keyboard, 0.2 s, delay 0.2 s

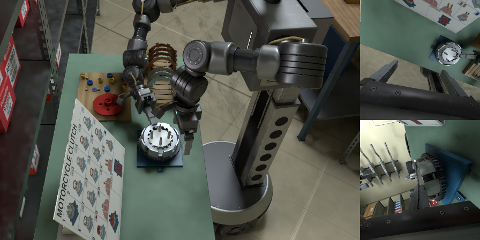R 1 1064 932, 43 27 -86, -12 96 24, 1. L 84 859 710, 0 100 0, -23 0 97, 110. Camera 1151, 7 74 67, 100 -9 0

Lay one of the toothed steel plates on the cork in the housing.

R> z7
